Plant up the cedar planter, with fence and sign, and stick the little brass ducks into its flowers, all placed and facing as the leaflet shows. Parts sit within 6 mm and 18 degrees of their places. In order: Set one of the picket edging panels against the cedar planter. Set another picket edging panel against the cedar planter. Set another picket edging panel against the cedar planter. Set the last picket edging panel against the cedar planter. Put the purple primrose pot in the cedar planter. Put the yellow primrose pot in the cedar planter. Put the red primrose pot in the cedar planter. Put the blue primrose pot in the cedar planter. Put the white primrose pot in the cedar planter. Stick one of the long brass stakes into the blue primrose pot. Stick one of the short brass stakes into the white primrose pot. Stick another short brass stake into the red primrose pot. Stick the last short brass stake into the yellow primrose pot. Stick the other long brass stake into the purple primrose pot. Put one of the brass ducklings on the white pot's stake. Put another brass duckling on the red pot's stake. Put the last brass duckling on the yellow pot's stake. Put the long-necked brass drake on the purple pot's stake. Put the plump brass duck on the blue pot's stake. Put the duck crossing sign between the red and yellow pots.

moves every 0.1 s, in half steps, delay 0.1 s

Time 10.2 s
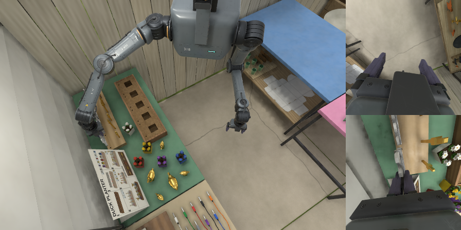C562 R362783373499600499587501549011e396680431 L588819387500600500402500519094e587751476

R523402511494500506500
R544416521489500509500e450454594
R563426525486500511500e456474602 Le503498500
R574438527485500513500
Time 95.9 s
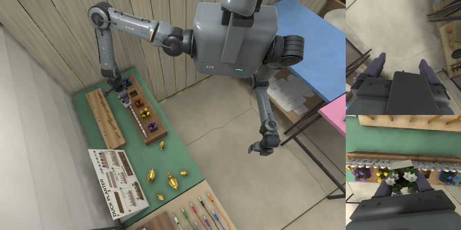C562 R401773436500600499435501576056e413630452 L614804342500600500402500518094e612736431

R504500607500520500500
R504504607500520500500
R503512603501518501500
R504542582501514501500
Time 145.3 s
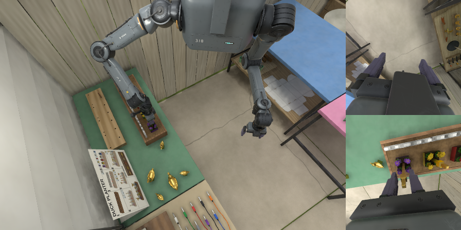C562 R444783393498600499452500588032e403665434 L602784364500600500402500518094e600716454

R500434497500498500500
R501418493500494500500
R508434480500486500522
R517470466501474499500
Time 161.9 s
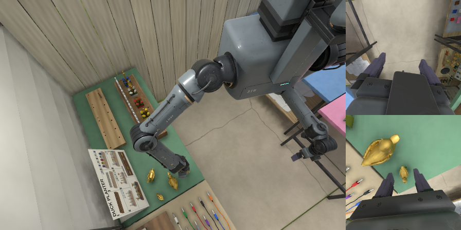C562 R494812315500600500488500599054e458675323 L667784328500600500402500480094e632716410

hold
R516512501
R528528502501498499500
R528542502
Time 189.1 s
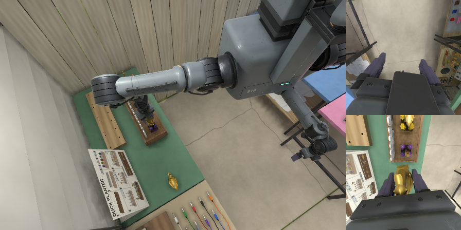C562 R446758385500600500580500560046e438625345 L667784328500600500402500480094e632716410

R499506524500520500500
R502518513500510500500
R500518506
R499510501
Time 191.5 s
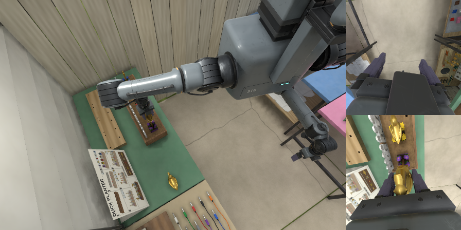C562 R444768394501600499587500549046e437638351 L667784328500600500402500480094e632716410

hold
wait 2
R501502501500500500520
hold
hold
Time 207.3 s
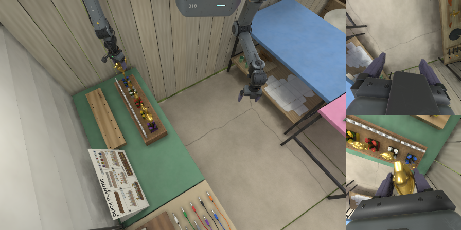C562 R394751484500600500410500544054e389607497 L604772420500600500400500507094e592704509

R487506519500464500500
R489506520500466500500
R489506520500466500500
R489506520500464500500
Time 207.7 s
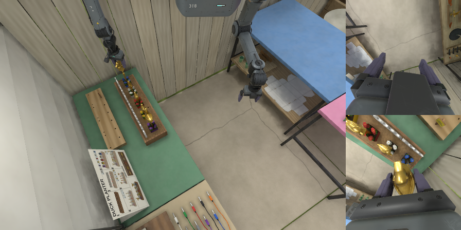C562 R392753488500600500402500518054e388608496 L604772420500600500400500507094e592704509

R489506520501464499500
R489506517500466500500
R487506519500466500500
R489508520500464500500
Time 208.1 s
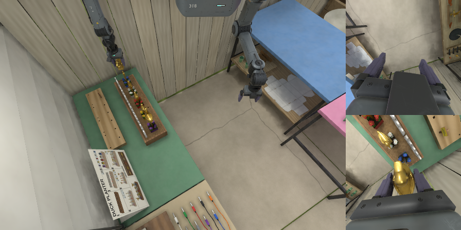C562 R389755493500600500400500490054e388609496 L604772420500600500400500507094e592704509

R490508519500464500500
R490506519500464500500
R489506517500466500500
R489508517500472500500
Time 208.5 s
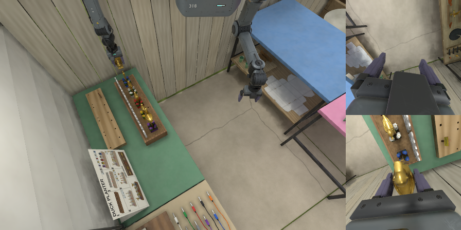C562 R387757497500600500407500463054e388611496 L604772420500600500400500507094e592704509

R493516513500482500500
R497522506500490500500
R500516500
R500508500
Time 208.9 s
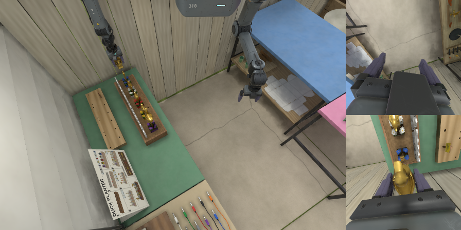C562 R386761499500600500412500452054e387615497 L604772420500600500400500507094e592704509

hold
hold
R499498499
hold
hold
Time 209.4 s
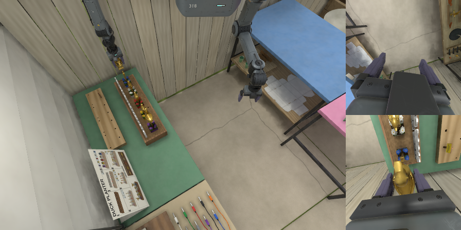C562 R386762499500600500412500452054e387616497 L604772420500600500400500507094e592704509

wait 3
R499498499
hold
R500498500500498500500
R500498500
R506498489
R514498472
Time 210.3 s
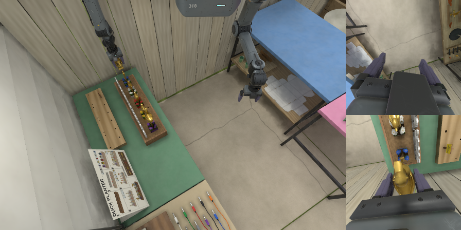C562 R386762498500600500413500451054e387616497 L604772420500600500400500507094e592704509

R517504466
R511510477
R506514491
R503516497
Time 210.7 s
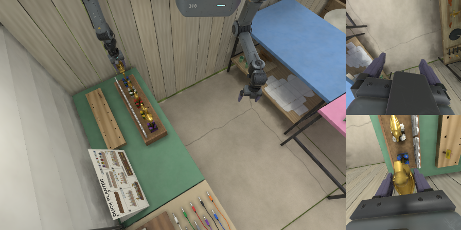C562 R389764493500600500413500451054e387618497 L604772420500600500400500507094e592704509

R501516499
R503516497
R506512497
R503504497
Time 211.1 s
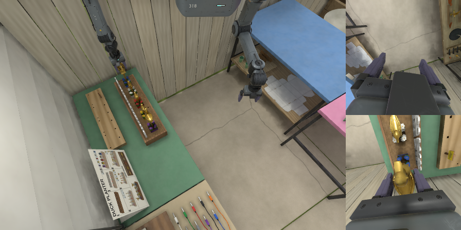C562 R390767492500600500413500451054e387622498 L604772420500600500400500507094e592704509

R499500499499500499500
R497500503496500499500
R497500506494500497500
R497500506493500496500
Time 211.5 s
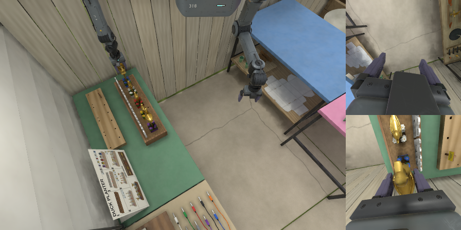C562 R389768492501600497413500451054e387622498 L604772420500600500400500507094e592704509

R497500506494500497500
R497504506497500497500
R497504506499500499500
hold
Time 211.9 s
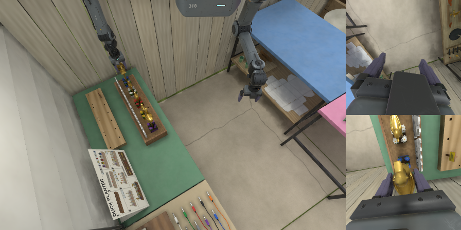C562 R388768494503600494413500451054e387623499 L604772420500600500400500507094e592704509

hold
hold
R500502500500500500520
hold
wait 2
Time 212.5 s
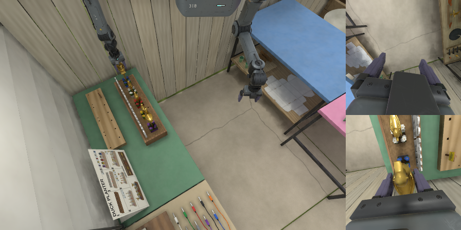C562 R388768494503600494413500451059e387623499 L604772420500600500400500507094e592704509

hold
hold
R500486500
R499462501
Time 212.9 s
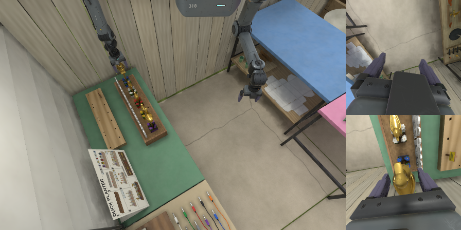C562 R389768494503600494413500451074e387622499 L604772420500600500400500507094e592704509

R496434504
R496412504
R497402503
R499402501e522402480
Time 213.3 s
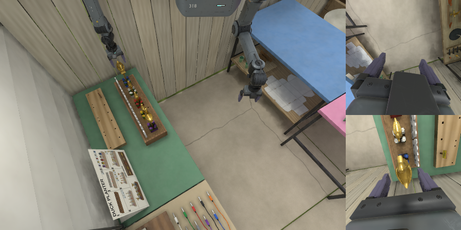C562 R388750495503600494413500451074e389604494 L604772420500600500400500507094e592704509

R500414500e524418487
R500436500
R503460500
hold
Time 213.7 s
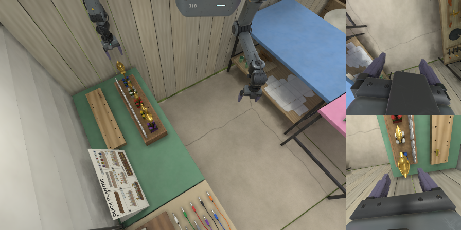C562 R388735495503600494413500451074e394590491 L604772420500600500400500507094e592704509

hold
hold
hold
hold
R499510501e500510500 L500510500e500512500
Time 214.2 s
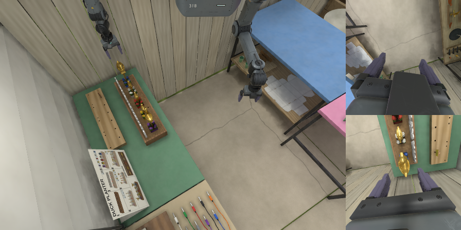C562 R388735495503600494413500451074e394590491 L604772420500600500400500507094e592704509

R499526501e500526500 L500526500e500528500
R500540500e500540500 L500540500e500540500
R501544499e500544500 L500544500e500542500
R500540500e500540500 L500542500e500542500
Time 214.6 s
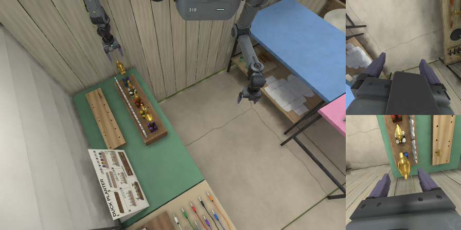C562 R388743495503600494413500451074e393598491 L604780420500600500400500507094e592712509

R500530500e501530499 L500530500e499534501
L500512500e499518501
hold
hold
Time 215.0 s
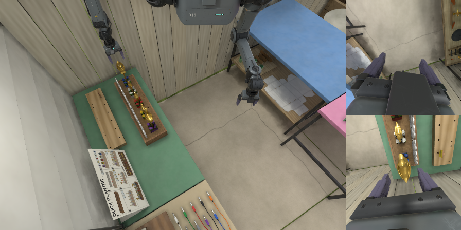C562 R388746495503600494413500451074e394602491 L604784420500600500400500507094e592716509

hold
hold
R494486497500504503492
R487474493499512507500
R477482489497520511500
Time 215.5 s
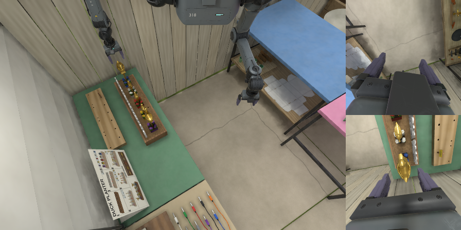C562 R387744494501600494412498453074e395599491 L604784420500600500400500507094e592716509

R470498485496524516500
R467504482495528517500
R466506483495530517500
R463506481493530513500
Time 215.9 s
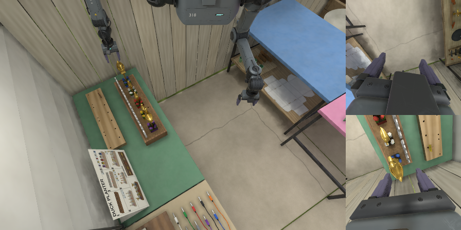C562 R381743491489599492405487472066e395599492 L604784420500600500400500507094e592716509

R462506479492532509500
R460508481492534503500
R460512481492534500500
R462526479492532500500
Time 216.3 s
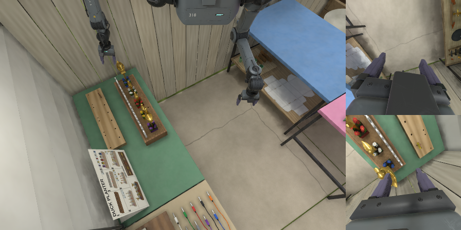C562 R372745487482598490402481498066e394602494 L604784420500600500400500507094e592716509

R462540479490532499500
R462550479490534496500
R460556481491534497500
R460558481491532497500
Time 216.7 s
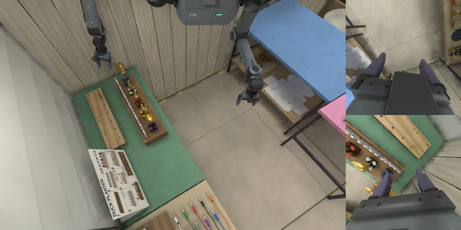C562 R363754482481597488404484524066e390614497 L604784420500600500400500507094e592716509

R462556479490532496500
R459556479491534497500
R460556481493534499500
R462556479492532500500
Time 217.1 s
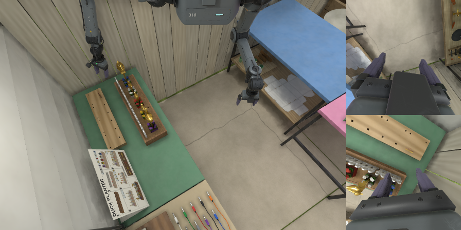C562 R354767478480597486413489549066e387629499 L604784420500600500400500507094e592716509

R460556481490532502500
R460556481489532503500
R460554481489532503500
R463554481489534503500
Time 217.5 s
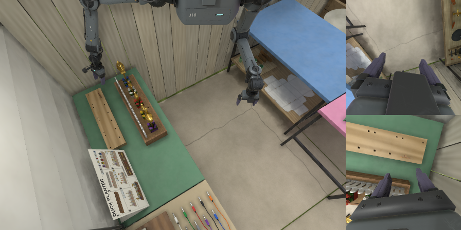C562 R345780474476596484428493569066e388645499 L604784420500600500400500507094e592716509

R463554481489532503500
R464554482489530503500
R467550485490526504500
R480540492494516503500
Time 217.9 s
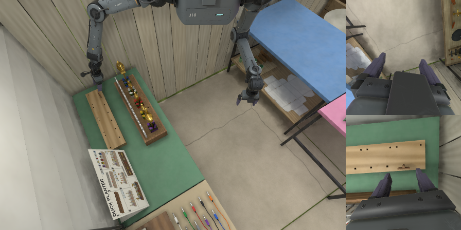C562 R337792469471594482447499585066e392663498 L604784420500600500400500507094e592716509

R493530496
R497518497
R499510499
hold
